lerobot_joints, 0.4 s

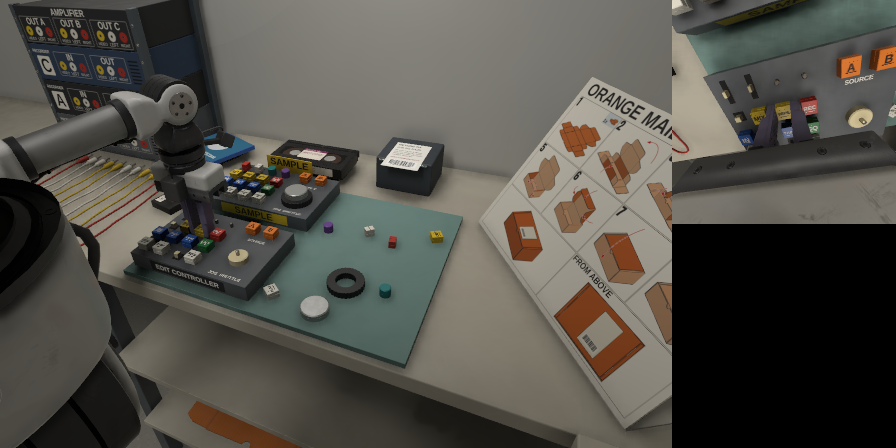R joints -91 85 87 102 94 94 -18, 630 323 38, 0 0 -100, 12 -99 0, 19. Torso joints 586. Base. Camera 227 -218 470, 69 45 -57, 52 -85 -4
{"j1.pos": -90.7, "j2.pos": 85.4, "j3.pos": 87.0, "j4.pos": 102.2, "j5.pos": 93.7, "j6.pos": 94.0, "j7.pos": -18.2, "grip.pos": 17, "t1.pos": 586.2, "forward.pos": 0.0, "left.pos": 0.0, "turn_left.pos": 0.0}

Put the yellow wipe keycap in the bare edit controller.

{"j1.pos": -90.7, "j2.pos": 85.8, "j3.pos": 86.6, "j4.pos": 102.3, "j5.pos": 93.3, "j6.pos": 94.2, "j7.pos": -18.3, "grip.pos": 30, "t1.pos": 586.8, "forward.pos": 0.0, "left.pos": 0.0, "turn_left.pos": 0.0}
